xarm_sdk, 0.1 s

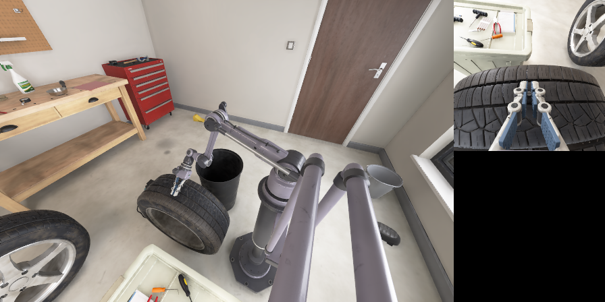R 515 78 673, 9 72 -69, 99 -3 10, 6. Camera 36 403 1396, 33 -69 -64, -90 -43 0
arm.set_servo_cartesian([514.7, 78.4, 672.8, 171.9, -46.2, 94.0])
arm.set_gripper_position(47)

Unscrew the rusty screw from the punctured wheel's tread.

arm.set_servo_cartesian([515.2, 77.3, 662.8, 172.2, -44.5, 97.0])
arm.set_gripper_position(42)
